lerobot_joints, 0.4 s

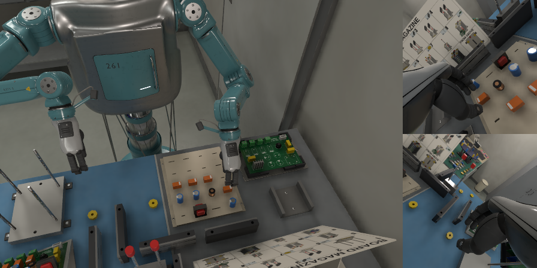R joints 82 47 -77 130 49 -91 78, 445 -157 198, 0 0 -100, 100 0 0, 34, tips 15 23 124, 21 71 125, 4 71 125. L joints 27 33 -22 110 23 -82 29, 508 259 69, 0 0 -100, -100 1 0, 31, tips 15 -24 125, 24 -70 125, 7 -70 125. Torso joints 361. Base. Camera 1000 47 892, -63 16 -76, 23 97 1
{"right_j1.pos": 82.1, "right_j2.pos": 47.0, "right_j3.pos": -77.2, "right_j4.pos": 130.2, "right_j5.pos": 48.8, "right_j6.pos": -91.5, "right_j7.pos": 78.5, "right_grip.pos": 35, "right_thumb_x.pos": 15.3, "right_thumb_y.pos": 22.5, "right_thumb_z.pos": 124.5, "right_index_x.pos": 21.0, "right_index_y.pos": 71.2, "right_index_z.pos": 125.3, "right_middle_x.pos": 4.2, "right_middle_y.pos": 71.2, "right_middle_z.pos": 125.2, "left_j1.pos": 26.6, "left_j2.pos": 33.2, "left_j3.pos": -21.9, "left_j4.pos": 110.1, "left_j5.pos": 23.4, "left_j6.pos": -82.2, "left_j7.pos": 28.7, "left_grip.pos": 33, "left_thumb_x.pos": 15.1, "left_thumb_y.pos": -23.6, "left_thumb_z.pos": 124.5, "left_index_x.pos": 23.7, "left_index_y.pos": -69.6, "left_index_z.pos": 125.2, "left_middle_x.pos": 6.8, "left_middle_y.pos": -70.2, "left_middle_z.pos": 125.5, "t1.pos": 361.2, "forward.pos": 0.0, "left.pos": 0.0, "turn_left.pos": 0.0}

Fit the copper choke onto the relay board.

{"right_j1.pos": 82.1, "right_j2.pos": 47.0, "right_j3.pos": -77.2, "right_j4.pos": 130.3, "right_j5.pos": 48.8, "right_j6.pos": -91.5, "right_j7.pos": 78.6, "right_grip.pos": 35, "right_thumb_x.pos": 15.9, "right_thumb_y.pos": 22.1, "right_thumb_z.pos": 124.5, "right_index_x.pos": 21.0, "right_index_y.pos": 71.2, "right_index_z.pos": 125.3, "right_middle_x.pos": 4.2, "right_middle_y.pos": 71.3, "right_middle_z.pos": 125.6, "left_j1.pos": 28.8, "left_j2.pos": 25.1, "left_j3.pos": -28.5, "left_j4.pos": 102.8, "left_j5.pos": 15.0, "left_j6.pos": -79.2, "left_j7.pos": 31.7, "left_grip.pos": 33, "left_thumb_x.pos": 15.3, "left_thumb_y.pos": -23.0, "left_thumb_z.pos": 123.8, "left_index_x.pos": 23.7, "left_index_y.pos": -69.9, "left_index_z.pos": 125.1, "left_middle_x.pos": 6.8, "left_middle_y.pos": -70.1, "left_middle_z.pos": 124.8, "t1.pos": 361.2, "forward.pos": 0.0, "left.pos": 0.0, "turn_left.pos": 0.0}
